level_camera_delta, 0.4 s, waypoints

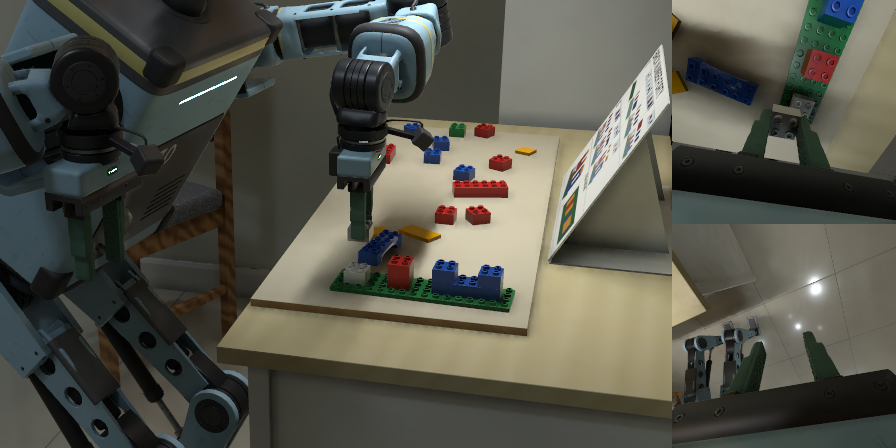R -258 466 1089, -1 100 1, -39 0 -92, 46. L 38 563 1442, 0 100 1, -24 1 -97, 30. Base. Camera 1436, 0 36 93, 100 0 0

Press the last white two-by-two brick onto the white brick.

R500500500500500500500 L494518473499504500470 B500500500
